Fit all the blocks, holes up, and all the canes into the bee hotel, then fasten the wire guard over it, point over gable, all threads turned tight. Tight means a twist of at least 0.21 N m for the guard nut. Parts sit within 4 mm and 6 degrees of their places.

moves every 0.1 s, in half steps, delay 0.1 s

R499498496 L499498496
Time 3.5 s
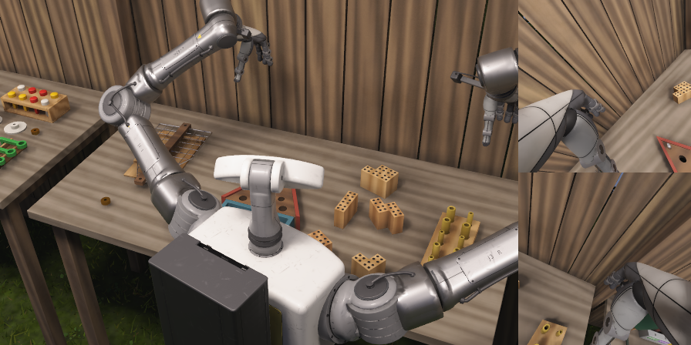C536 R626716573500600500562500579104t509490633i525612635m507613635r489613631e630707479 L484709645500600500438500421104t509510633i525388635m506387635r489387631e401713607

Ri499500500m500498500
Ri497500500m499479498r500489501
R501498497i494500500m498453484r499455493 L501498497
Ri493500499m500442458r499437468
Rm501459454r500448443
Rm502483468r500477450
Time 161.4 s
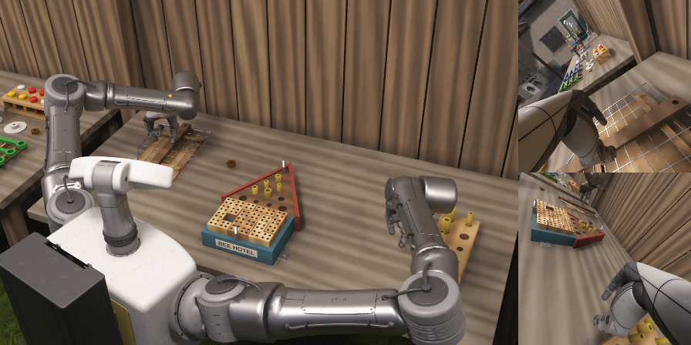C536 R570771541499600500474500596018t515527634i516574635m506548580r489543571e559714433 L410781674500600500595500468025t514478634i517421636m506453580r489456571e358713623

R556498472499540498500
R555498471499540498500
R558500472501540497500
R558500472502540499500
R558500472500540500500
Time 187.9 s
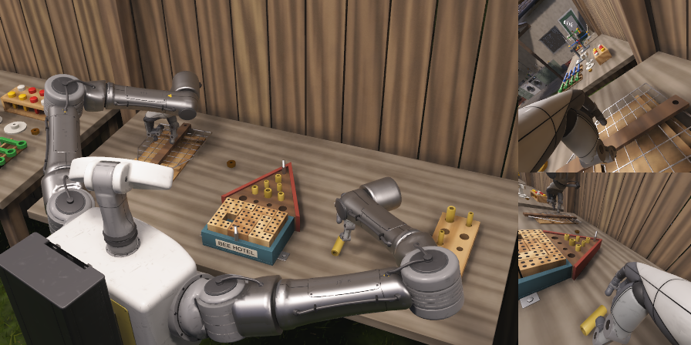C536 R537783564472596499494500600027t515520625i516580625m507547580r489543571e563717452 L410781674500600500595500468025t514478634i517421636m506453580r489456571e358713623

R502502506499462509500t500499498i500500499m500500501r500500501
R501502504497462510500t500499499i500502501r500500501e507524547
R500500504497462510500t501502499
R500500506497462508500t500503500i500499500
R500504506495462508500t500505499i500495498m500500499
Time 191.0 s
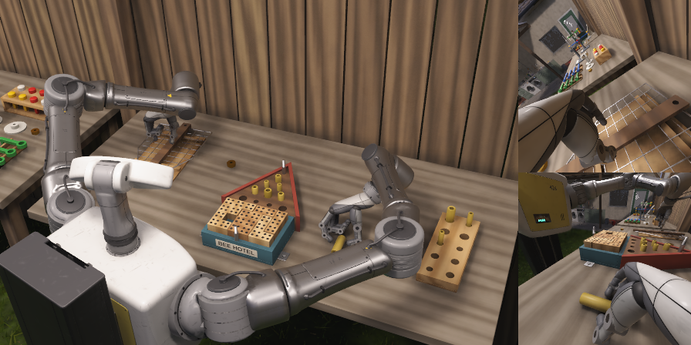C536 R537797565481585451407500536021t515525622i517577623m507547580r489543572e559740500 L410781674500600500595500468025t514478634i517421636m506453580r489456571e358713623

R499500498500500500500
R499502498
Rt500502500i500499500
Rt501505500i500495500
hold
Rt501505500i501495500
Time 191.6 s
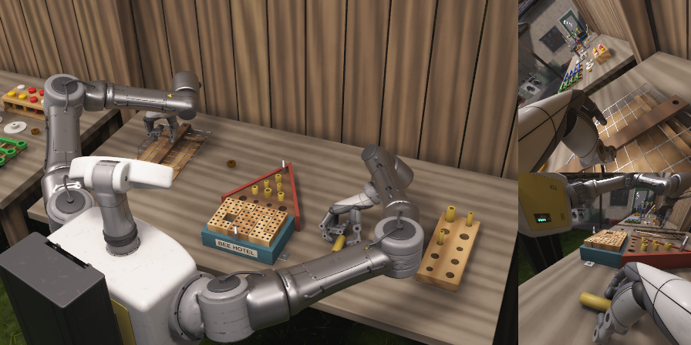C536 R537797565481585451407500536017t516527622i517574623m507547580r489543572e558740500 L410781674500600500595500468025t514478634i517421636m506453580r489456571e358713623

Rt501505500i501495500
Ri501495500
Rt501505500i500495500
Rt501505500i500495500
R501500497t500502499i500498499r500500499
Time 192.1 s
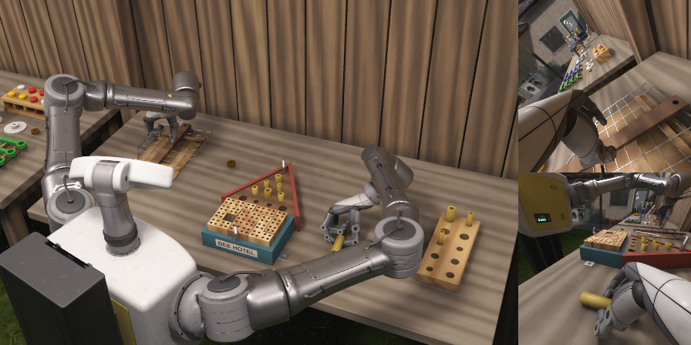C536 R536797565481585451407500536008t517533622i518568624m507547580r489543572e558740500 L410781674500600500595500468025t514478634i517421636m506453580r489456571e358713623

Rt500504498i501495497m500500498r500500497
Rt500508497i501492496m500500496
Rt500508498r500500497
Rt500505499i501495498m500500497r500500497
R499500496t500503500i501497500m500500497r500500497
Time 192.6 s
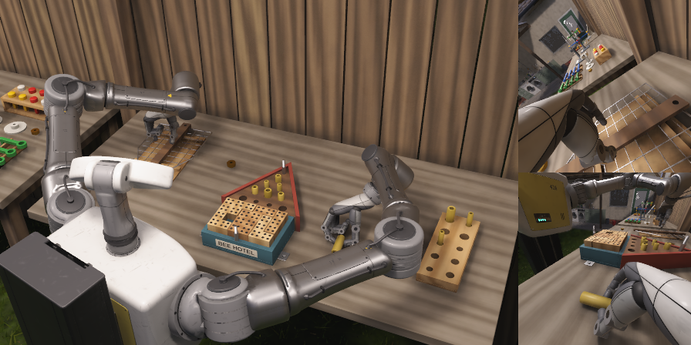C536 R537797565481585451407500536007t517534622i518567623m507547576r489543568e558740500 L410781674500600500595500468025t514478634i517421636m506453580r489456571e358713623

Rm500500497r500500497
Rt500503500i500497499m500500497r500501497
Rt500504499i500496498m500501497
Rt500505499i500495498r500501498
Rt500506499i501494498m500501497r500501498
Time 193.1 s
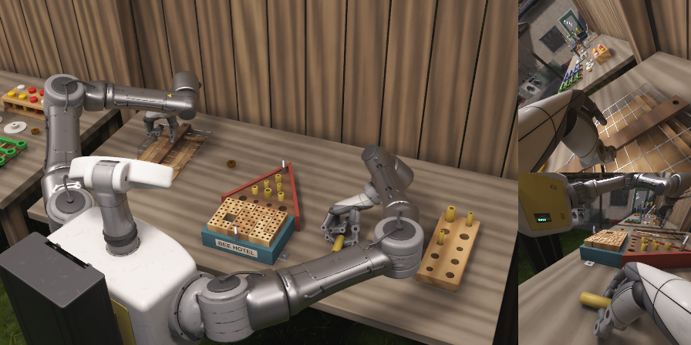C536 R537797565481585451407500536008t517534622i518567623m507547571r489544563e558740500 L410781674500600500595500468025t514478634i517421636m506453580r489456571e358713623

Rt500507498i501493497
Rt500507498i501492497m500501498r500501498
Rt500508498
Rt500508498m500500499r500501499
Rt500508498
Rt500508498
R499496498t500510497i502490496
R499488498t500512496i502488495
R499476498t500511497i502490496
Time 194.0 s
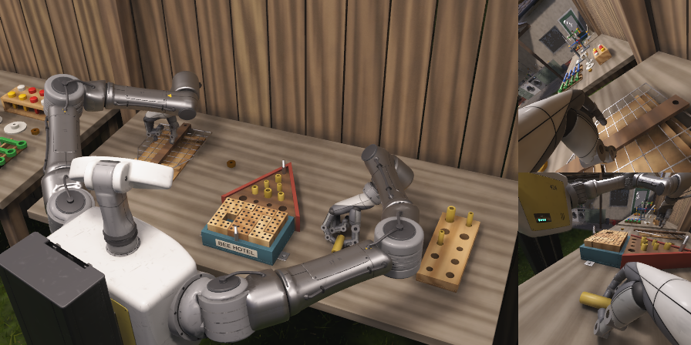C536 R537797565481585451407500536007t517534622i518567623m507548568r489546560e558740500 L410781674500600500595500468025t514478634i517421636m506453580r489456571e358713623

R499458496t500506499i501494498
R499446496502500499500t500505499i501495498
R502456499515500494500t500505499
R504474500528500489500t500505498
R506484500536502488500t500505498e517478455
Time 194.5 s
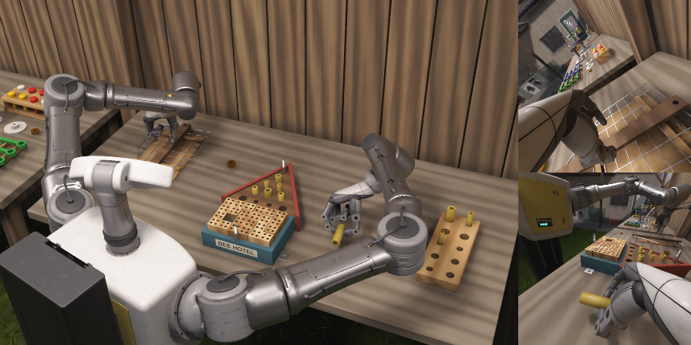C536 R537787566485590459407501536008t517534622i518567623m507548568r489546560e560735495 L410781674500600500595500468025t514478634i517421636m506453580r489456571e358713623

R506484500536502488500t500506498i501494498e516482451
R506484500536502487500t500506499e514490448
R504486500537502486500t500506499i501495498e514492446
R504486500538502488500t500506499
R504486499536500488500t500506498i501494497
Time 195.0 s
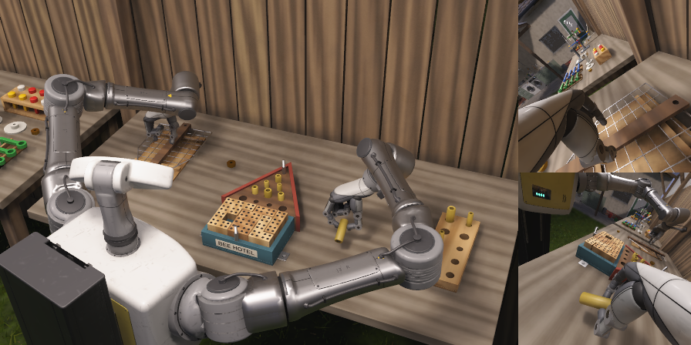C536 R539784568495599488407500537008t517534622i519567623m507548568r489546560e564731483 L410781674500600500595500468025t514478634i517421636m506453580r489456571e358713623

R506488498536502487500t500506498i501494498
R506488500536502487500t500506498
R504488500537502486500t500505498
R504488500537500486500t500505499
R504490500536500487500t500506498
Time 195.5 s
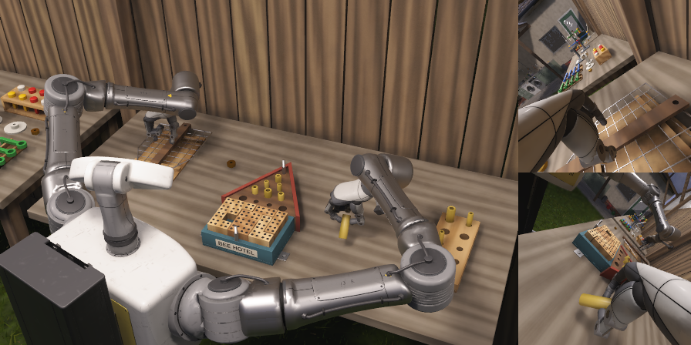C536 R541781570509597523408499538008t517534622i519567624m507548568r489546560e566730465 L410781674500600500595500468025t514478634i517421636m506453580r489456571e358713623

R504490500536502487500t500508498i501493497e501500451
R505490502537502486500t500506498i501494497e499500453
R505492502537502486500t500506498e498504456
R505492502536502487500t500507498i501493497
R505494502535500485500t500509498i501491497
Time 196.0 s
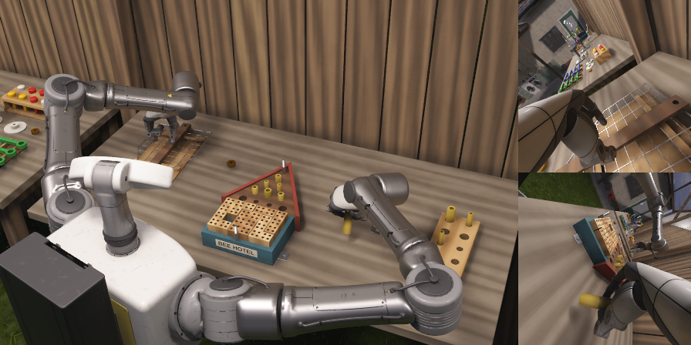C536 R543779572520585549408498539008t517534622i519567623m507548568r489546560e566730454 L410781674500600500595500468025t514478634i517421636m506453580r489456571e358713623

R508496503537500484500t500510497i501490496
R508500505537502484500t500512496i501489495
R507506506535502485500t500513496i502488494
R506512504536502487500t500513496
R503520501526500490500t500512496
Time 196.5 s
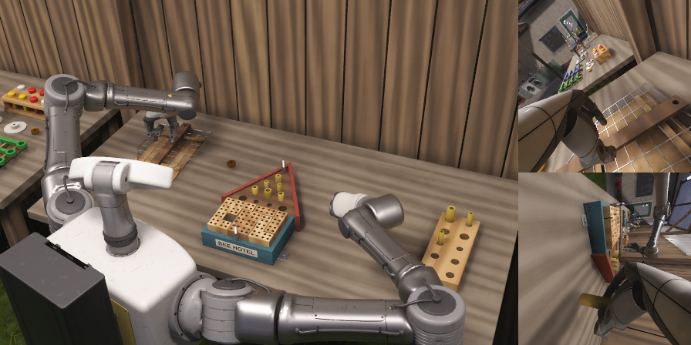C536 R546778575531559574408499540007t517534622i518566623m507548568r489546560e565736443 L410781674500600500595500468025t514478634i517421636m506453580r489456571e358713623

R500522500517500494500t500512496
R500516500t500510497i502490496
Rt499506499i501494498
Rt499505499i501495498
Rt500505499
